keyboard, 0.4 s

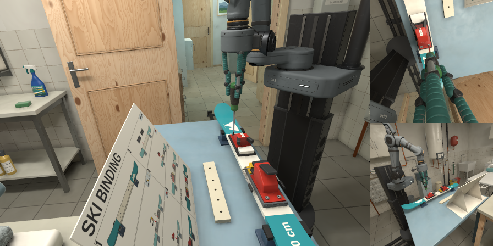R 158 233 687, 1 100 1, -83 1 -56, 31. Base. Camera 471, -3 45 89, 100 7 0

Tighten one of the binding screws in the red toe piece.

> d2 s2 e49 x15
